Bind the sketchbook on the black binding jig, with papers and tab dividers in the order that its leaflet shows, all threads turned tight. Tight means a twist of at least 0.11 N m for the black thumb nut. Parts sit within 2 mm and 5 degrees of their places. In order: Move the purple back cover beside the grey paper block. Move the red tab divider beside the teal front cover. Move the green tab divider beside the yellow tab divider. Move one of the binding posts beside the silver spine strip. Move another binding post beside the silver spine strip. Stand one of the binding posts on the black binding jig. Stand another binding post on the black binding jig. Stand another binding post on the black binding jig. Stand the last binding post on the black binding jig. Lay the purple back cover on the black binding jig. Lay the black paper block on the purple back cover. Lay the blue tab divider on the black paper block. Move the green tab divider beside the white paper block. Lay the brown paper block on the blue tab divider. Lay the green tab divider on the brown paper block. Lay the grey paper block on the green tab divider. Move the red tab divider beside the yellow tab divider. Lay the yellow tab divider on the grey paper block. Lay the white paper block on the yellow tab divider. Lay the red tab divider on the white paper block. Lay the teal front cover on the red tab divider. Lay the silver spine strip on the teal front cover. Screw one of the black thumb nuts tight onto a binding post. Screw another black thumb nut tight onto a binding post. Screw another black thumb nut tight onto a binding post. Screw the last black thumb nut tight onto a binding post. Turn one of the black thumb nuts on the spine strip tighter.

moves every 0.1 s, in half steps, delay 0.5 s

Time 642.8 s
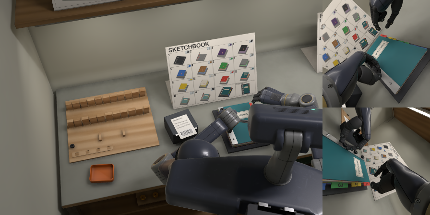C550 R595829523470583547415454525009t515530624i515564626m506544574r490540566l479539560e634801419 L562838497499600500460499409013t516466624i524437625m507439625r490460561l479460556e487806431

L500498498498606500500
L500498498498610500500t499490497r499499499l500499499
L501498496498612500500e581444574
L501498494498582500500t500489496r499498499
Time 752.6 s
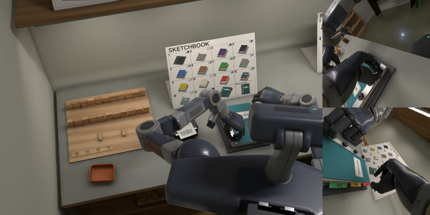C550 R595829523470583547415454525009t515530624i515564626m506544574r490540566l479539560e634801419 L564838486501600500405501530008t518463623i523433627m505446622r490457556l478458551e479781450

hold
Lt500490497i499512497m500500501
Lt500498499i500503499m500500501
Lt500501500i500499500m500499500
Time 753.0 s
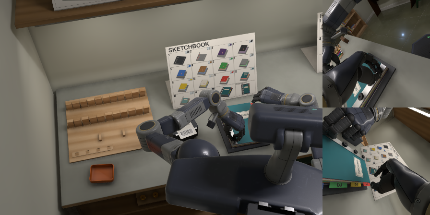C550 R595829523470583547415454525009t515530624i515564626m506544574r490540566l479539560e634801419 L564838486501600500404501530008t517463623i523433627m505446622r490457556l478458551e479782449

Lt500502500i500497500m500497500
Lt500503500i499496500m500496500
Lt500503500
Li500499500
Lm500498500
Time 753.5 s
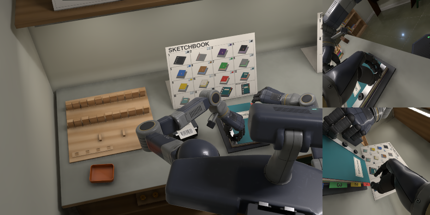C550 R595829523470583547415454525009t515530624i515564626m506544574r490540566l479539560e634801419 L564838486501600500405501530010t518464623i524432627m505446622r490457556l478458551e479782450

hold
hold
Lm500501500
Lm500501500
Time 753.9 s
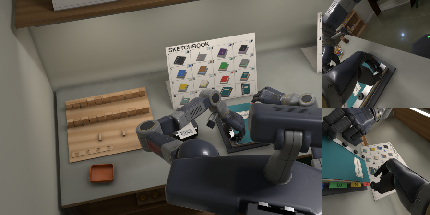C550 R595829523470583547415455525009t515530624i515564626m506544574r490540566l479539560e634801419 L564838486501600500405501530017t517467623i523429627m505442622r490457556l478458551e479781450

hold
hold
L499488494499506504500t499504501i500498500m500495501r500501502l500501501
L496476489t499506501i500500499m500492502r500502506l501503503
L497466495500496502500t498506501i500501499m501491503r500501504l501502505
